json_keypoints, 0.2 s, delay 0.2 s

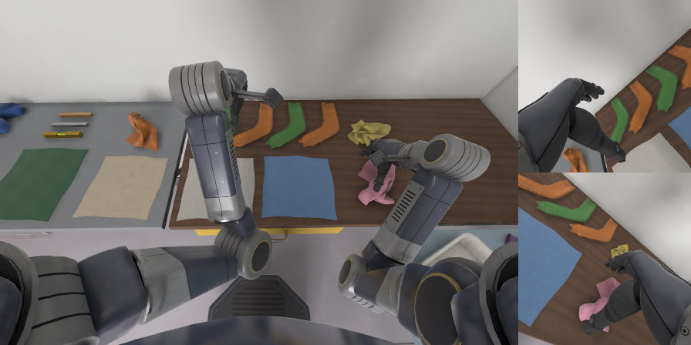R 430 -315 973, 0 0 -100, 100 0 0, 96, tips 15 -12 123, 21 106 124, 4 106 125, -13 107 122, -28 104 102. L 524 50 1113, 27 1 -96, -95 14 -27, 96, tips 15 12 123, 21 -106 124, 4 -106 125, -13 -107 122, -28 -104 102. Base. Head 0 57. Camera 103 -1 1470, 54 0 -84, 0 -100 0
{"right": {"points": [430.3, -315.4, 1092.6, 372.1, -315.2, 972.7, 488.1, -315.3, 972.5], "thumb": [14.9, -12.0, 123.1], "index": [21.1, 105.6, 124.2], "middle": [3.9, 106.3, 125.3], "ring": [-12.6, 106.7, 121.6], "little": [-28.2, 104.3, 102.2]}, "left": {"points": [491.4, 49.1, 1228.8, 469.1, 58.3, 1097.8, 579.5, 41.8, 1129.1], "thumb": [15.0, 12.0, 123.1], "index": [21.1, -105.7, 124.2], "middle": [4.0, -106.2, 125.3], "ring": [-12.5, -106.9, 121.5], "little": [-28.1, -104.4, 102.2]}, "base": [0.0, 0.0, 0.000], "head": [-0.001, 1.001]}

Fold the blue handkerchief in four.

{"right": {"points": [430.0, -315.3, 1092.4, 371.8, -315.2, 972.5, 487.8, -315.2, 972.4]}, "left": {"points": [510.1, -10.5, 1244.6, 504.7, 3.8, 1112.2, 607.8, -27.2, 1155.5]}, "base": [-0.2, 0.2, 0.000]}
